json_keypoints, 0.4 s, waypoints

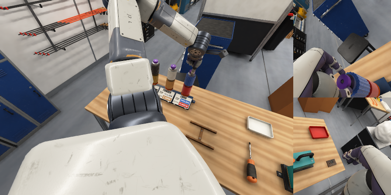R 610 -134 455, 0 0 -100, 100 0 0, 96, tips 15 -12 123, 21 106 124, 4 106 125, -13 107 122, -28 104 102. L 434 563 239, 0 0 -100, -60 -80 0, 16, tips 15 -25 124, 15 -67 126, 7 -44 68, -10 -42 60, -21 -40 54. Base. Head 79 49. Camera 65 76 647, 13 64 -76, 98 -20 0
{"right": {"points": [610.1, -134.4, 575.3, 552.2, -134.4, 455.2, 668.2, -134.5, 455.3], "thumb": [14.9, -12.0, 123.1], "index": [21.1, 105.6, 124.2], "middle": [3.9, 106.3, 125.3], "ring": [-12.5, 106.7, 121.6], "little": [-28.1, 104.4, 102.2]}, "left": {"points": [433.5, 562.9, 358.9, 423.1, 548.7, 238.9, 444.5, 577.2, 239.0], "thumb": [14.9, -25.0, 124.3], "index": [15.3, -67.1, 125.8], "middle": [6.7, -44.3, 67.5], "ring": [-10.0, -41.5, 60.1], "little": [-21.3, -40.3, 54.3]}, "base": [0.0, 0.0, 0.000], "head": [1.374, 0.862]}

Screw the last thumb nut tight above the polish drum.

{"right": {"points": [610.3, -134.4, 575.2, 552.4, -134.4, 455.2, 668.4, -134.5, 455.2]}, "left": {"points": [434.0, 563.3, 358.3, 437.5, 542.4, 238.3, 430.7, 584.8, 238.4], "thumb": [14.9, -19.9, 124.4], "index": [15.4, -72.7, 125.8], "middle": [6.7, -43.7, 68.1], "ring": [-10.1, -41.5, 60.2], "little": [-21.1, -40.3, 55.3]}, "head": [1.371, 0.862]}
